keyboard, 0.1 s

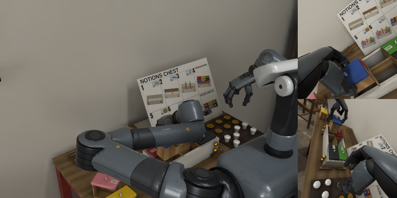R 371 728 1224, -2 100 -1, -100 -2 -7, 43, tips 17 17 124, 26 77 125, 6 77 124, -13 40 67. L 78 764 1030, -2 100 10, 62 9 -78, 52, tips 17 -12 123, 27 -80 125, 6 -80 125, -13 -42 58. Base. Camera 936, 0 50 87, 100 0 0

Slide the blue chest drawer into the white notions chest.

L> f3 x15
